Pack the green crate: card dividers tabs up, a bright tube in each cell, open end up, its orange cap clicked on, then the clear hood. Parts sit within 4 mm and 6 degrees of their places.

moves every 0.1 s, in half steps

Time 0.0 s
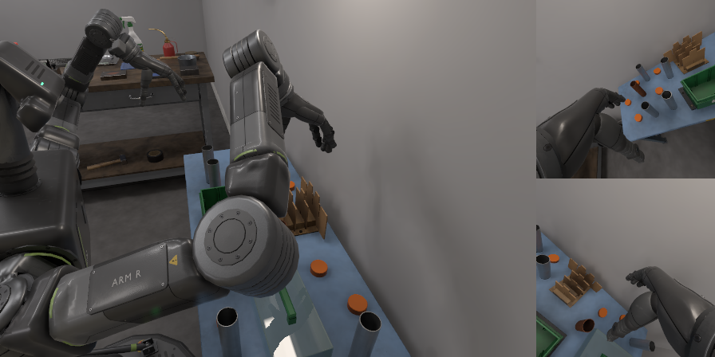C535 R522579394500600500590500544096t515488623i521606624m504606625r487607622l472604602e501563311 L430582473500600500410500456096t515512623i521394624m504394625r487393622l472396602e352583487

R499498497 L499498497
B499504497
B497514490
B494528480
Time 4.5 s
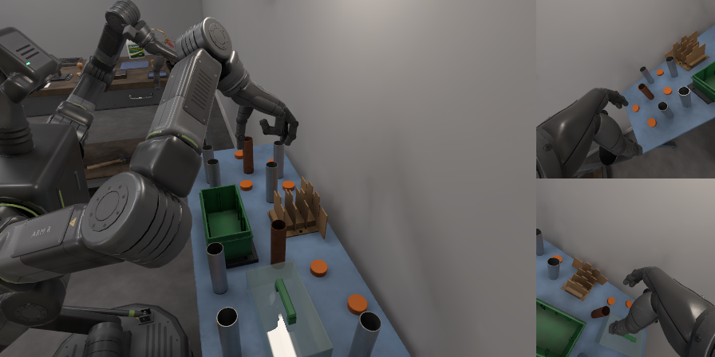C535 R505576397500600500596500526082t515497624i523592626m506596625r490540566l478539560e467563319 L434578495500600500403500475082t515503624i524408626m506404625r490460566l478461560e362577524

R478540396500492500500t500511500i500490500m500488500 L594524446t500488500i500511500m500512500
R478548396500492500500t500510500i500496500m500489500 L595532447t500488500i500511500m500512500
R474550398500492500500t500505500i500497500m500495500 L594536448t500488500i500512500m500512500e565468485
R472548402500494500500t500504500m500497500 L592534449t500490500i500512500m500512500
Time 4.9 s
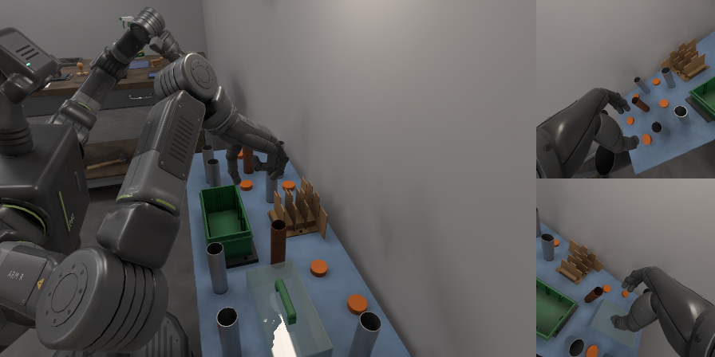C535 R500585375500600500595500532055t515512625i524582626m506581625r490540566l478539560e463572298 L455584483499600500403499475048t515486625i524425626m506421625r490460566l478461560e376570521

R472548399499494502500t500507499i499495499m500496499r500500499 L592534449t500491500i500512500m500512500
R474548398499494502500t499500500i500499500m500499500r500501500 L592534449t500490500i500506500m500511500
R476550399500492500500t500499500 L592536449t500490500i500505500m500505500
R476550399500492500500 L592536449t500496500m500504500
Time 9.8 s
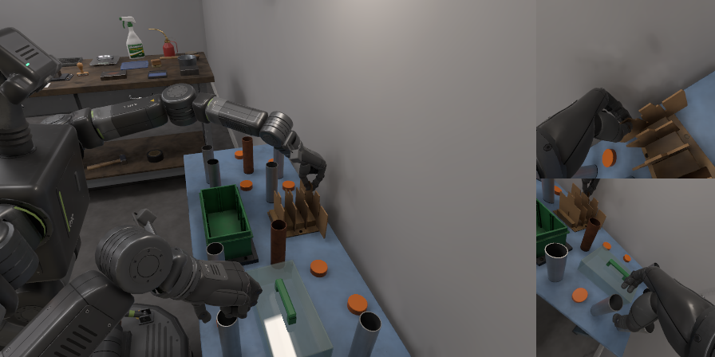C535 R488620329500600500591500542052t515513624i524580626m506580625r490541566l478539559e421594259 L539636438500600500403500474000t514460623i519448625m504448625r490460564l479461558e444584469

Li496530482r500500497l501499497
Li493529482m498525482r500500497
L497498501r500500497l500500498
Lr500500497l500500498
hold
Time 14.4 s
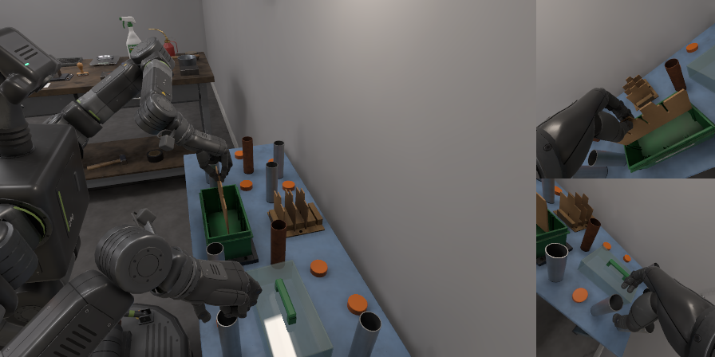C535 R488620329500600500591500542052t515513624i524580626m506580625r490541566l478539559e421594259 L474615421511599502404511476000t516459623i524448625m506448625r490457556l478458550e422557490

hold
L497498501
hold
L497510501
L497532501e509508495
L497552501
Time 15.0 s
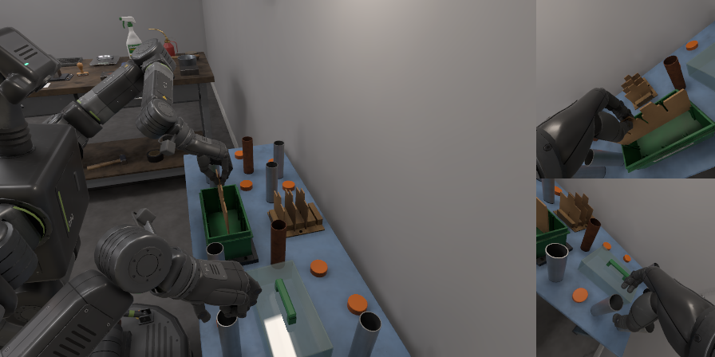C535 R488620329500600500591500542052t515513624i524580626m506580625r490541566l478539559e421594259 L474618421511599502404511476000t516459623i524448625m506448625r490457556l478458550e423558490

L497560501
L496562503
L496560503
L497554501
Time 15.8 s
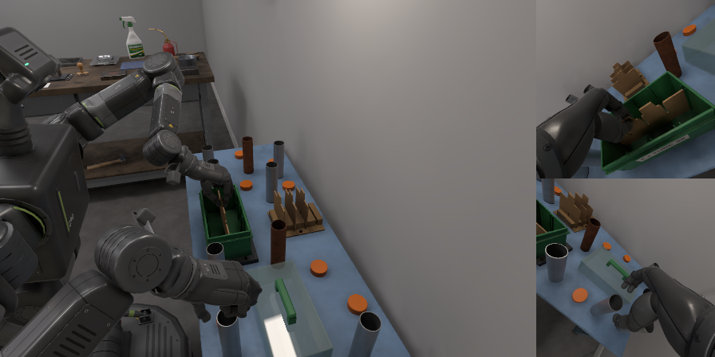C535 R488620329500600500591500542052t515513624i524580626m506580625r490541566l478539559e421594259 L474637421511599503404512476000t515461624i522447626m505447625r490457556l478458550e429567488

Lt501501500i501499500
Lt501501499i500499499m500498499
Lt500502499i500498499m500498499
Lt500507500i501492499m500492500r500502504l500502503
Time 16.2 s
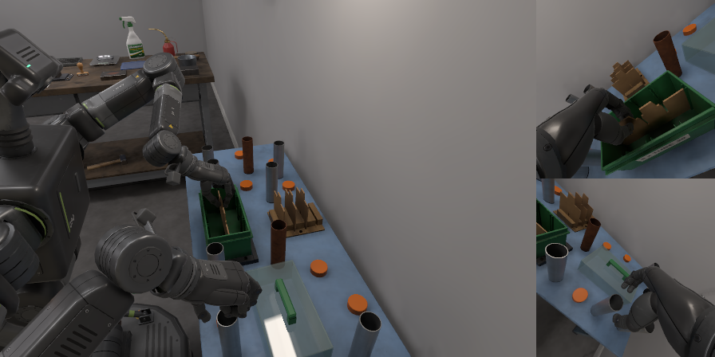C535 R488620329500600500591500542052t515513624i524580626m506580625r490541566l478539559e421595259 L474637421511599503404512476004t516463623i523444625m506444624r490457556l478458551e429568488

Lt500507501m500494501r500501503l500501503
Lt500503501r500502507l501502506
L499498502i500499501r500501504l501501503
Lr500500504
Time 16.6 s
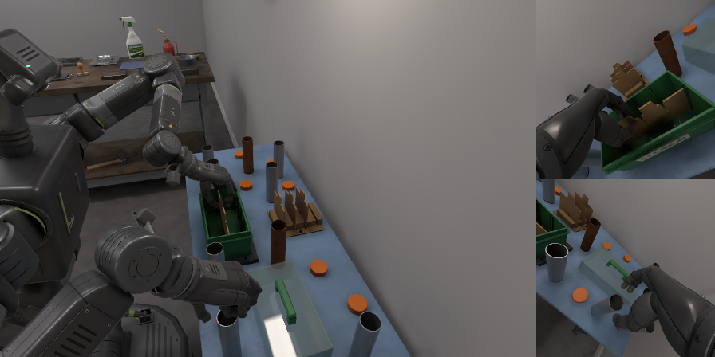C535 R488620329500600500591500542052t515513624i524580626m506580625r490541566l478539559e421595259 L474637421511599503404512476014t516468624i524438625m506439625r490459562l479460556e429568488

Lr500500502l500500502
Lr500500502
Lr500500502
Ll500500502
Lr500501501
L499482502r500501501l501500501
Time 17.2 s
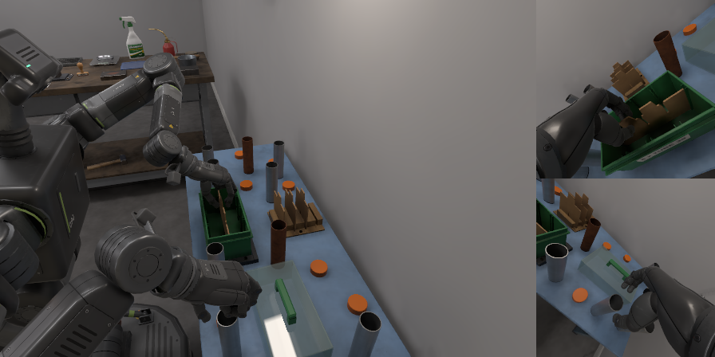C535 R488620329500600500591500542052t515513624i524580626m506580625r490541566l478539559e421595259 L474637421511599503404511476014t516468624i524438626m506439625r490459566l478461559e429568488

L499456502t499501501m500499500
L521438508499500502500
L554436517498500504500e484478505
L585452526497500505500e493488501
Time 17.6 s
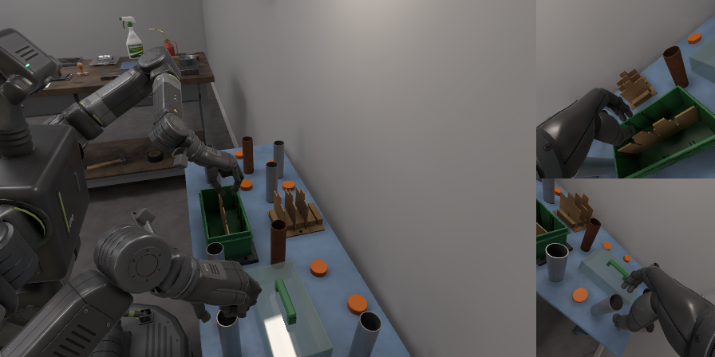C535 R488619329500600500591500542052t515513624i524580626m506580625r490541566l478539559e421595259 L481626423509600502403510476015t515469625i524438626m506438625r490460566l479460559e426564490

L600474531497498505500
L608490533499498506500
L610494534500500504500
L610492534498500504500e528522474
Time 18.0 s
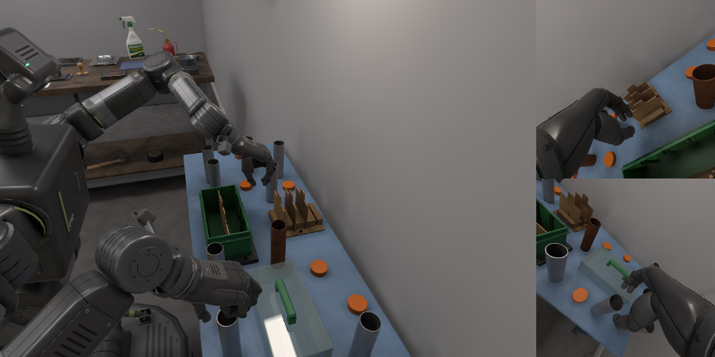C535 R488620329500600500591500542052t515513624i524580626m506580625r490541566l478539559e421594259 L500624428505600502403505475015t515469625i524438626m506438625r490460566l479460559e429566488

L607494532498500504500e532522467
L607498532498500504500e535528459
L605506531498500504500e539534452
L587522527498498504500e537536451
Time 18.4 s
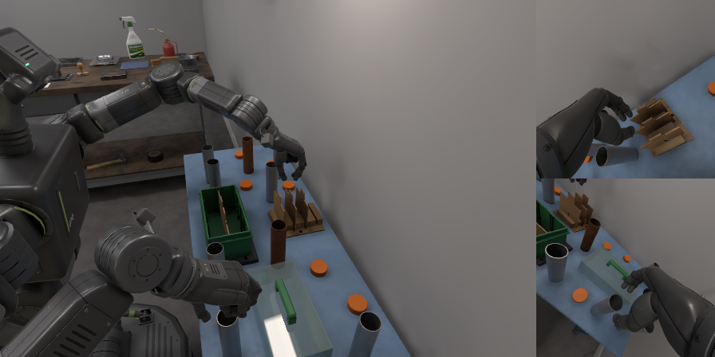C535 R488620329500600500591500542052t515513624i524580626m506580625r490541566l478539559e421594259 L525624435501600500403501475015t515469625i524438626m506438625r490460566l479460559e436572480

L554538517
L527536509500500500500
L507520504
L499504502
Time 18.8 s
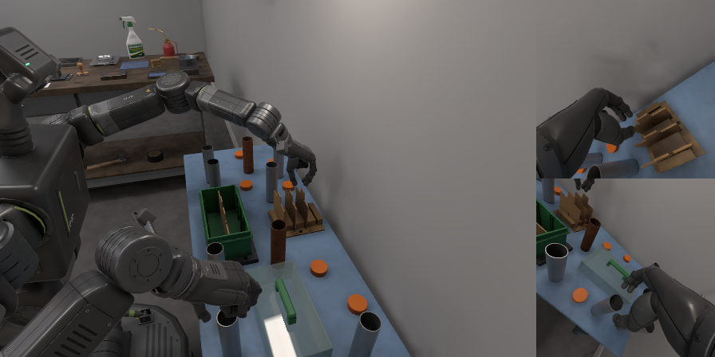C535 R488620329500600500591500542052t515513624i524580626m506580625r490541566l478539559e421594259 L530630437500600500403500475015t515469625i524438626m506438625r490460566l479460559e440577475

hold
hold
L497514501
L497530501
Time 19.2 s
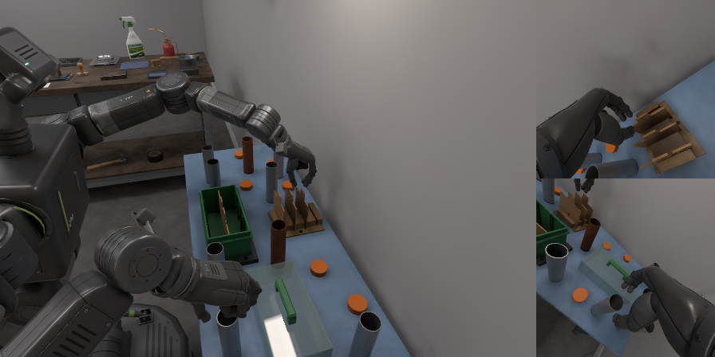C535 R488620329500600500591500542052t515513624i524580626m506580625r490541566l478539559e421594259 L530632437500600500403500475015t515469625i524438626m506438625r490460566l479460559e440577475

L497540501
L497538501
L497534501
L497530501
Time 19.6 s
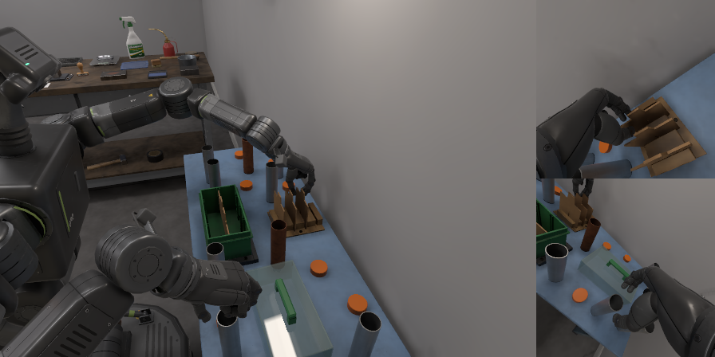C535 R488620329500600500591500542052t515513624i524580626m506580625r490541566l478539559e421594259 L530640436500600500403500475015t515469625i524438626m506438625r490460566l479460559e441581476

L497520501
hold
hold
Lt500495500i500504500m500503500
Lt500493500i500506500m500505500
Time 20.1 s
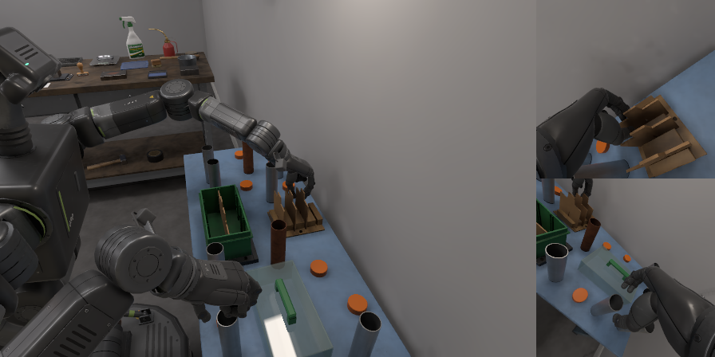C535 R488620329500600500591500542052t515513624i524580626m506580625r490541566l478539559e421594259 L530642436500600500403500475013t515467625i524439626m506439625r490460566l479460559e441583476

Lt500493500i500507500m500505500
Lt500494500i500507500m500505500
Lt500494500i500506500m500505500
Lt500498499i500502499m500505500
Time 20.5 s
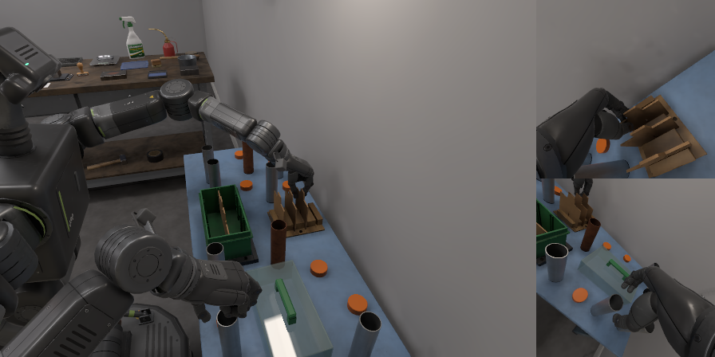C535 R488620329500600500591500542052t515513624i524580626m506580625r490541566l478539559e421594259 L530642436500600500403500475001t515461625i524446627m506445626r490460566l479460559e441583476

Lt501486495i498508497m500505497r500500499
Lt505463480i495518491m499514490r500500497l500500498
Lt509447462i492526485m498521484
Lt511445456i492529481m499523483r500500497l500500497
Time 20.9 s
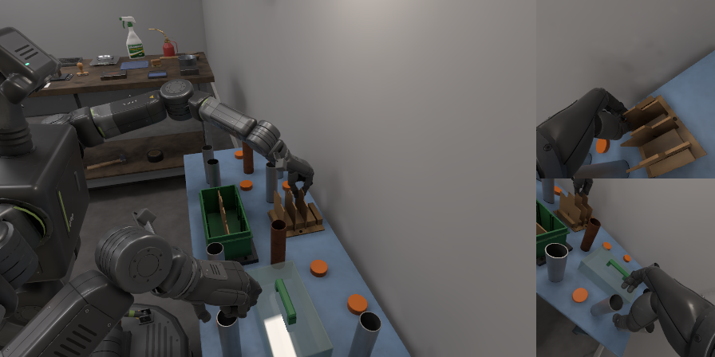C535 R488620329500600500591500542052t515513624i524580626m506580625r490541566l478539559e421594259 L530642436500600500403500475000t514459624i523448626m504448624r490460564l479460558e441583476

L497482501t511446457i492530481r500500497
L497456501r500500497l501499498e498476495
L497422501t510447458r500500497l501499498e491458496
L496396500e491450491
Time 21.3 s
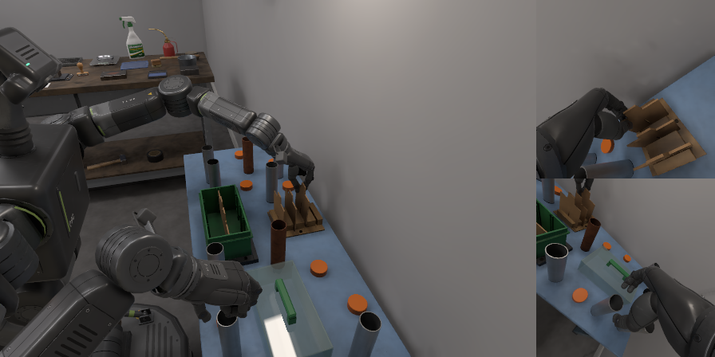C535 R488620329500600500591500542052t515513624i524580626m506580625r490541566l478539559e421594259 L530634436500600500403500475000t515458624i524448626m506447624r490460560l479460555e440579476

L489384495500506500500r500499497l500500498e490452493
L481380489500516500500e484454501
L472402484498526499500l500500498e482462514
L464428478498534499500m498524484r499499498l500499498e478474523
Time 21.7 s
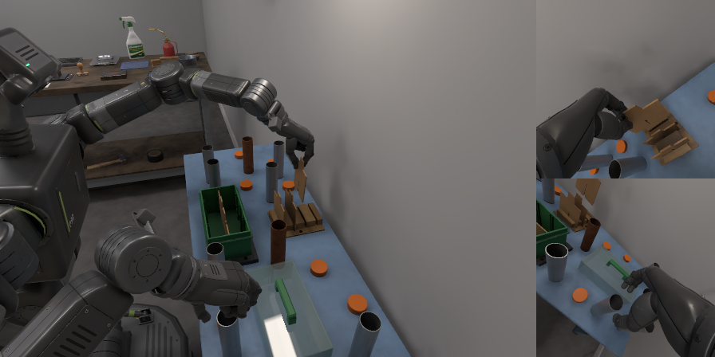C535 R488620329500600500591500542052t515513624i524580626m506580625r490541566l478539559e421594259 L528615435501600500402500482000t515458624i524448626m506447624r491459558l479460553e437569476

L459460475498540499500e481488529
L458482473498542499500
L458492473499542497500r500498499
L456498472498542499500
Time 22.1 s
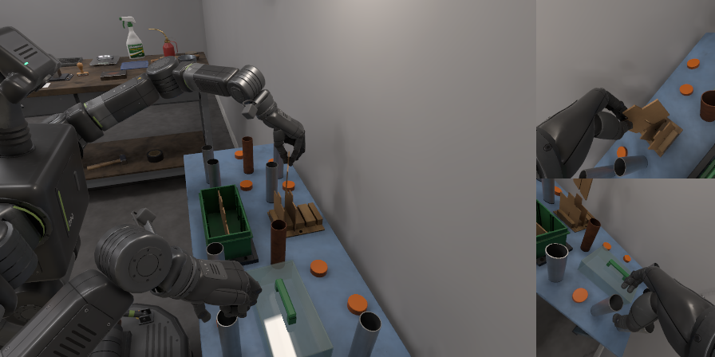C535 R488620329500600500591500542052t515513624i524580626m506580625r490541566l478539559e421594259 L519607429501600499401502512000t515458624i524448626m506447624r490458556l478459551e433568483

L456496472498542499500
L459496471498540499500
L458496473498540499500
L458496473498540499500e495512515
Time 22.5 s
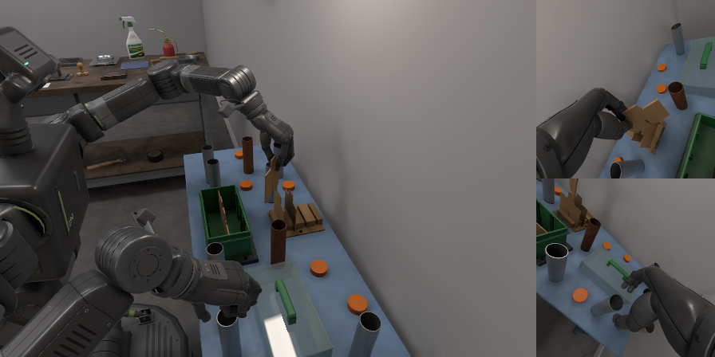C535 R488620329500600500591500542052t515513624i524580626m506580625r490541566l478539559e421594259 L511607423502600498408502539000t515458624i524448626m506447624r490457556l478458551e431572488

L458496473498542499500e496512513
L458496473499542497500e496516513
L458496473498540499500e501516507
L456496472498540499500e502516505
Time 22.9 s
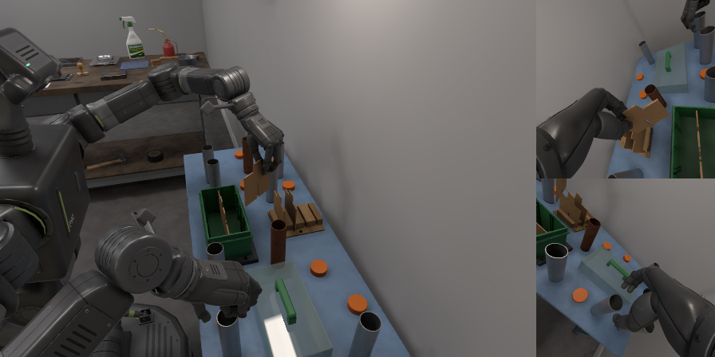C535 R488620329500600500591500542052t515513624i524580626m506580625r490541566l478539559e421594259 L503607417502600496423504564000t515458624i524448626m506447624r490457556l478458551e431574490

L458498473498542499500e503516504
L458496473498542499500e507520499
L458496473498542499500e509518495
L457498470498542499500
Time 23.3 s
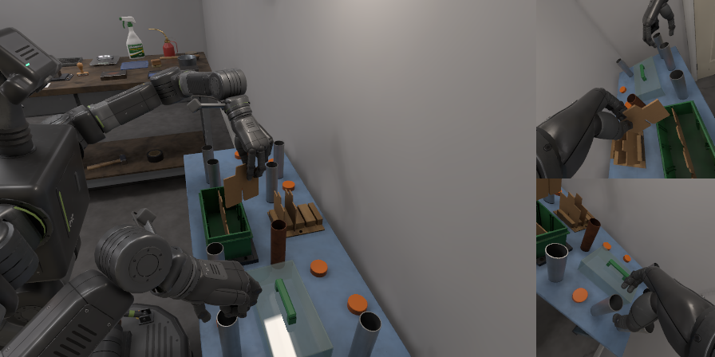C535 R488620329500600500591500542052t515513624i524580626m506580625r490541566l478539559e421594259 L495606411502600495444505583000t515458624i524448626m506447624r490457556l478458551e431578491

L456504472498542499500
L459514471498540499500
L465528476498534499500
L474544485500524500500
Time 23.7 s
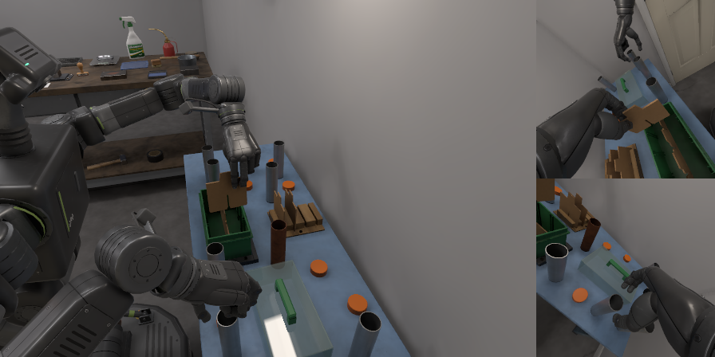C535 R488620329500600500591500542052t515513624i524580626m506580625r490541566l478539559e421594259 L487609405501600494469506595000t515458624i524448626m506447624r490457556l478458551e433583490

L486542493500512500500
L494522499500504500500
L497504501
hold
hold
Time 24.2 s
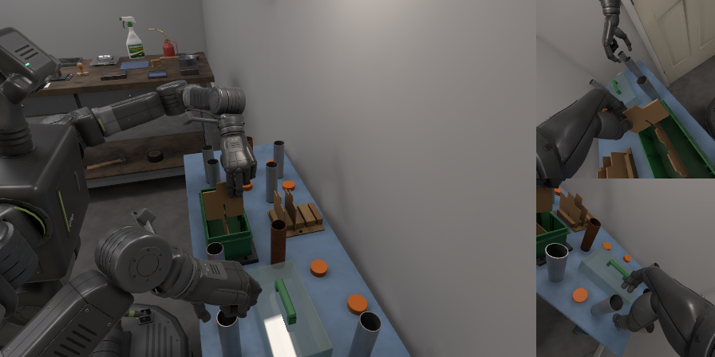C535 R488620329500600500591500542052t515513624i524580626m506580625r490541566l478539559e421594259 L486615404501600494474506596000t515458624i524448626m506447624r490457556l478458551e434587490

hold
hold
L498498504
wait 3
L499504502501498498500
L499512502503498499500
L496518503
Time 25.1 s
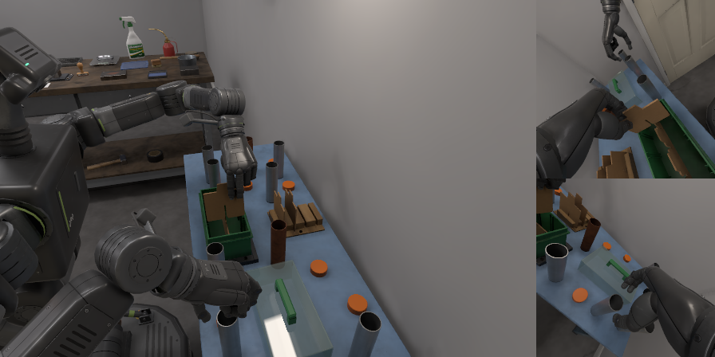C535 R488620329500600500591500542052t515513624i524580626m506580625r490541566l478539559e421594259 L486616405501600495473506596000t515458624i524448626m506447624r490457556l478458551e434587490

L497518501e499502502
L497516501
L497512501
L496508503
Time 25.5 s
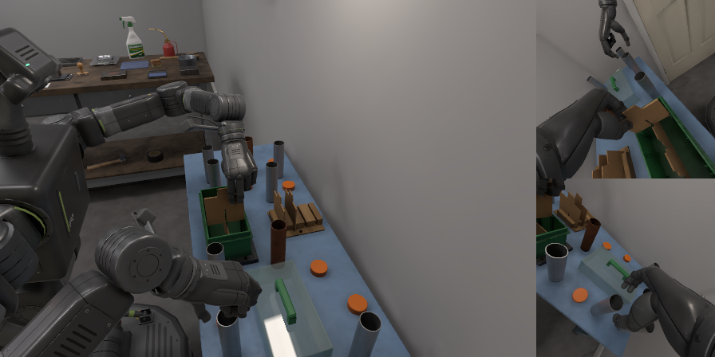C535 R488620329500600500591500542052t515513624i524580626m506580625r490541566l478539559e421595259 L486620405501600495473505596000t515458624i524448626m506447624r490457556l478458551e434588490

Li491531481m498523485
hold
hold
L497520501
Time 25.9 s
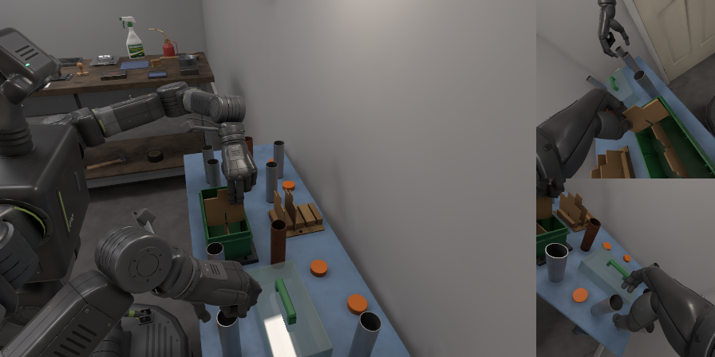C535 R488620329500600500591500542052t515513624i524580626m506580625r490541566l478539559e421594259 L486621405501600495473505596000t515458624i524448626m506447624r490457556l478458551e434588491

L497542501
L497560501
L499562502
L497562501e498526504
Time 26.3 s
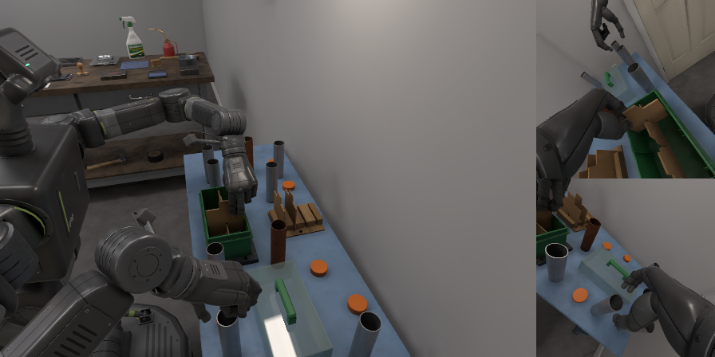C535 R488620329500600500591500542052t515513624i524580626m506580625r490541566l478539559e421595259 L486631405501600495473505596000t515458624i524448626m506447624r490457556l478458551e434594491

L497558501
L497548501
L499538502t506457472i493525486m498518489
L499518502t501484494i498509497m499507497
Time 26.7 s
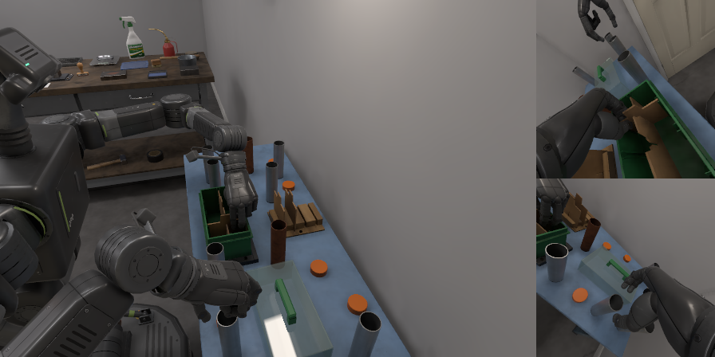C535 R488620329500600500591500542052t515513624i524580626m506580625r490541566l478539559e421594259 L486641405501600495473505596000t515458624i524448626m506447624r490457556l478458551e433599492

Lt500501500i500499500m499500500
L496498503t500501500i500499500m500499500
Lt500501499i499498499m500498499
Lt500501499i499498499m500498499
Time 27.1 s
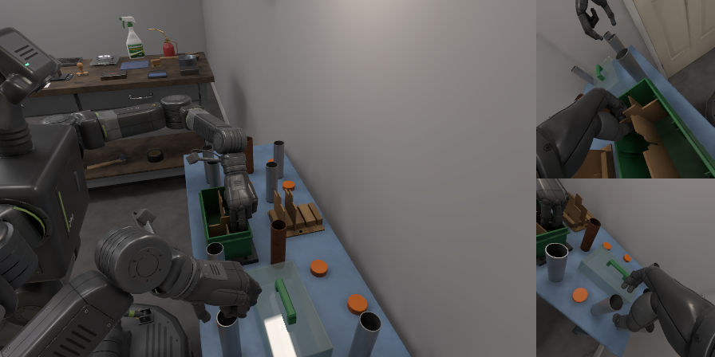C535 R488620329500600500591500542052t515513624i524580626m506580625r490541566l478539559e421594259 L486642405501600495473505596001t515461625i524445626m506445625r490457556l478458551e433599492

Lt500506500i500495500m500495500r500501501l500501501
Lt500508500i500492499m500491500r500501502l500501504
Lt500506501i500495500m500494501r500502506l500501503
Lt500502500m500498501r500501504l501501505
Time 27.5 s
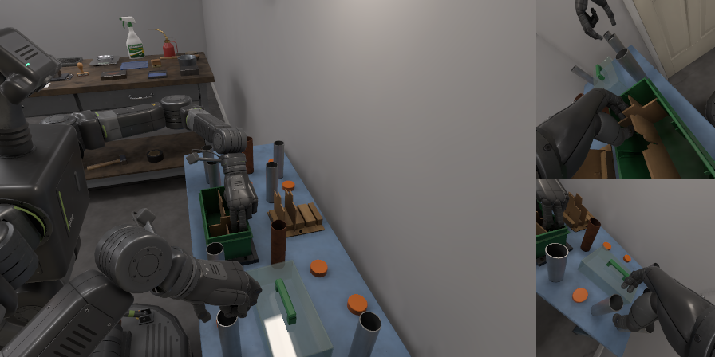C535 R488620329500600500591500542052t515513624i524580626m506580625r490541566l478539559e421594259 L486642405501600495473505596016t515468624i524438625m506437625r490458559l478460554e433599492

Lm500502500r500501507l501501504
Li500501500m500502500l501501504
Lr500501503l500500502
Lr500500501l500500501
Lr500500501
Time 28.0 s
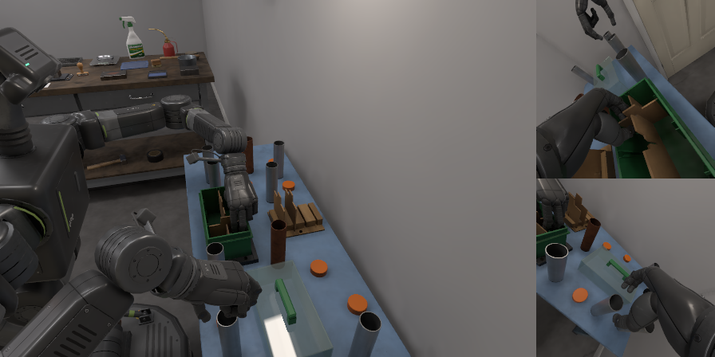C535 R488620329500600500591500542052t515513624i524580626m506580625r490541566l478539559e421594259 L486642405501600495473505596014t515468624i524439626m506439625r490460566l479461559e433599492

hold
L499484502
L499460502
L504440506500490500500i500499500m500499500
L514434513500478500500
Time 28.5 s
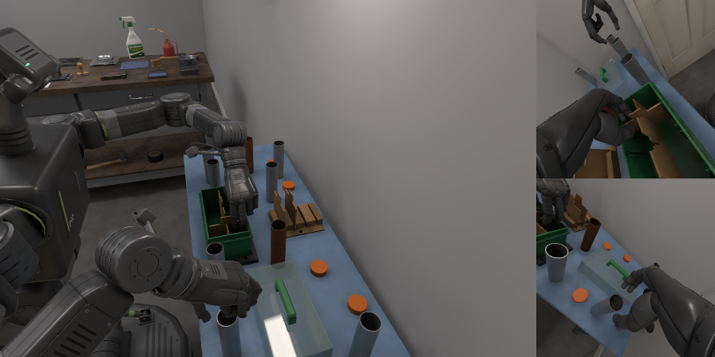C535 R488620329500600500591500542052t515513624i524580626m506580625r490541566l478539559e421594259 L486636405501600495471505596015t515468624i524438626m506438625r490460566l479461559e433596492

L523448522502468501500
L529468528502462501500e492464507
L531486528500460500500e491470509
L531490528500460500500
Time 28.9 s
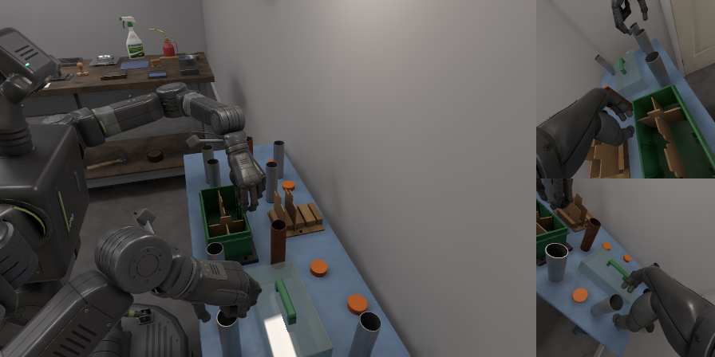C535 R488620329500600500591500542052t515513624i524580626m506580625r490541566l478539559e421595259 L491629409501600496452504587015t515468624i524438626m506438625r490460566l479461559e432589494

L529492528500460500500
L529490528500460500500
L529490528502460501500
L529490528502460501500
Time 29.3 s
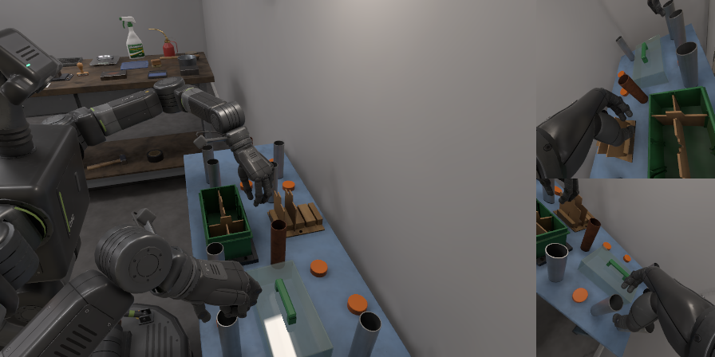C535 R488620329500600500591500542052t515513624i524580626m506580625r490541566l478539559e421595259 L498628415502600497427503569015t515468624i524438626m506438625r490460566l479461559e431585494

L529490528502460501500
L529492528500460500500e503476490
L529490528500460500500
L529490528500462500500
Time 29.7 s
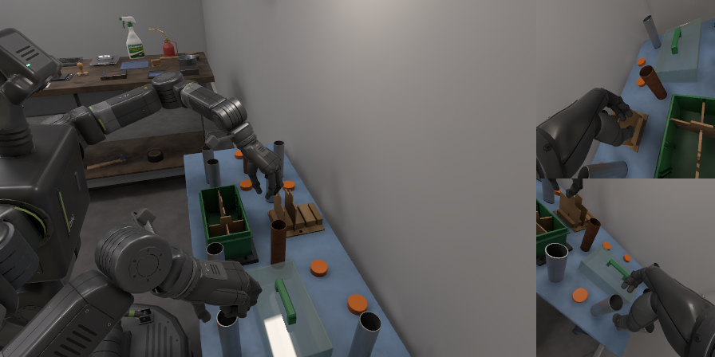C535 R488620329500600500591500542052t515513624i524580626m506580625r490541566l478539559e421595259 L505626420502600498411502546015t515468624i524438626m506438625r490460566l479461559e431581493

L529490528502462501500
L529490528502460501500
L529490528502460501500
L529492528500460500500
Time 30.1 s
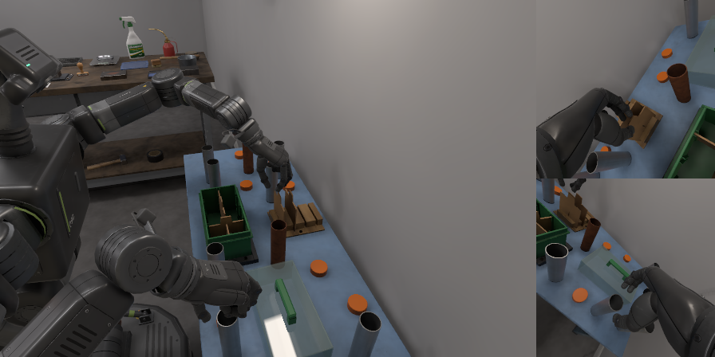C535 R488620329500600500591500542052t515513624i524580626m506580625r490541566l478539559e421595259 L510625425501600499403501523015t515468624i524438626m506438625r490460566l479461559e432578490

L529490528500460500500e512484475
L529490528502460501500e512478470
L529492528502460501500
L529502528502462501500
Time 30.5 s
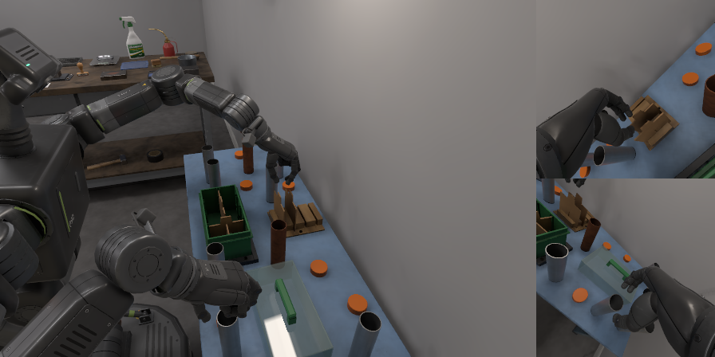C535 R488620329500600500591500542052t515513624i524580626m506580625r490541566l478539559e421595259 L517624431500600500400500493015t515468624i524438626m506438625r490460566l479461559e435575484

L524514523500466500500
L516536517500476500500
L508538511500486500500
L502522505
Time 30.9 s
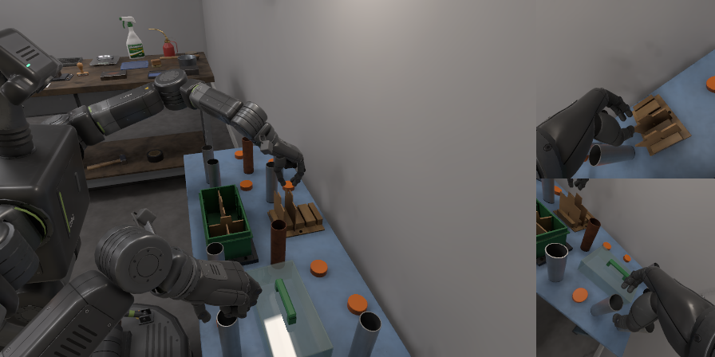C535 R488620329500600500591500542052t515513624i524580626m506580625r490541566l478539559e421595259 L522629434500600500403500475015t515468624i524438626m506438625r490460566l479461559e437577481

hold
hold
hold
L497512501
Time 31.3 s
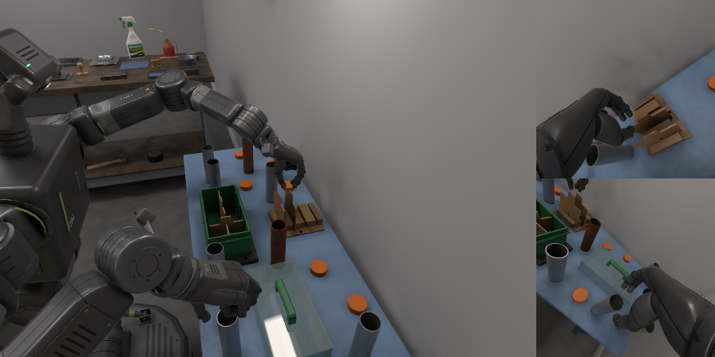C535 R488620329500600500591500542052t515513624i524580626m506580625r490541566l478539559e421595259 L522630434500600500403500474015t515468624i524438626m506438625r490460566l479461559e438578481

L497530501
L496540503
L496538503
L497534501
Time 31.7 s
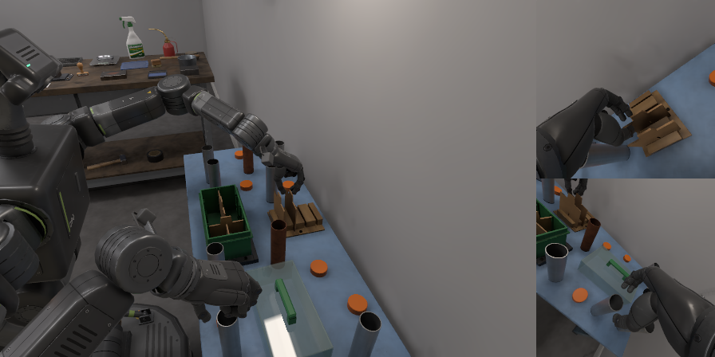C535 R488620329500600500591500542052t515513624i524580626m506580625r490541566l478539559e421595259 L522637434500600500403500474015t515468624i524438626m506438625r490460566l479461559e438581481

L497532501e504512497
L497520501
hold
hold
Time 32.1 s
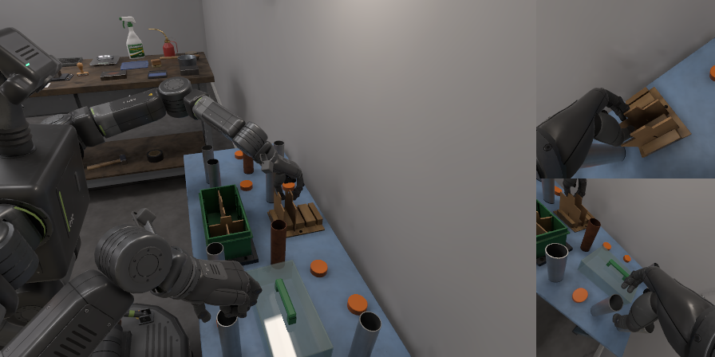C535 R488620329500600500591500542052t515513624i524580626m506580625r490541566l478539559e421594259 L521642434500600500403500474015t515468624i524438626m506438625r490460566l479461559e438583481

Lt500498500i500503500m500503500
Lt500496500i500506500m500505500
Li500506500
Lt500496500i500506500m500505500
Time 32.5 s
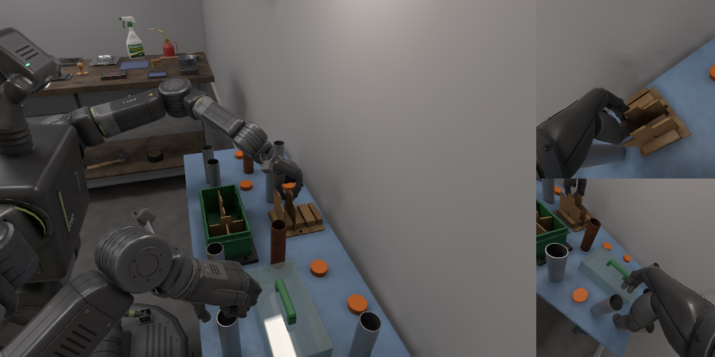C535 R488620329500600500591500542052t515513624i524580626m506580625r490541566l478539559e421594259 L521642434500600500403500474006t515464624i524443626m506442625r490460566l479461559e438583481

Lt500497500i500506500m500505500
Lt500496500i500505499m500505500
Lt500496500m500505500
L497498501t501489496i498506497m500504497r500500499
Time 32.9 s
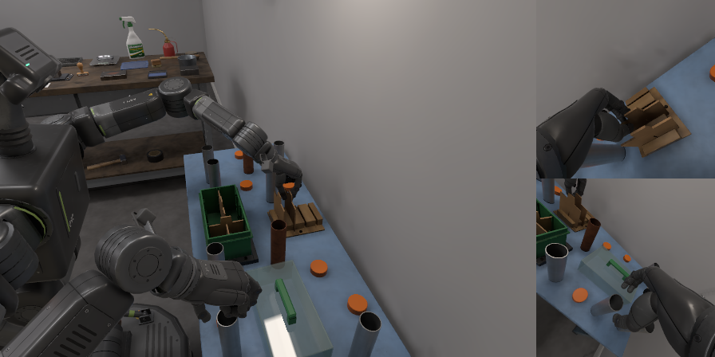C535 R488620329500600500591500542052t515513624i524580626m506580625r490541566l478539559e421594259 L521641434500600500403500474000t515462625i524448625m506447626r490460566l479461559e438583481

Lt504468483i495517492m499514490r500500497l500500498
Lt508453466i492526486m498523483l501500497
Lt510451461i492529483m498525482r500500497
Li492530482r500500497l501499498
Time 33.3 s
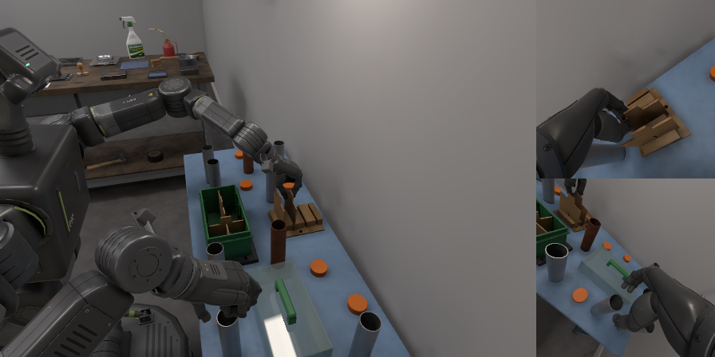C535 R488620329500600500591500542052t515513624i524580626m506580625r490541566l478539559e421594259 L522641434500600500403500474000t515459623i524448626m506448624r490460562l479461556e438583481

L497482501t509452463i491530482r500500497l501500498
L497456501m498526482r500500497l500500498
L497424501500502500500r500500497l500500498
L496398500e493452492
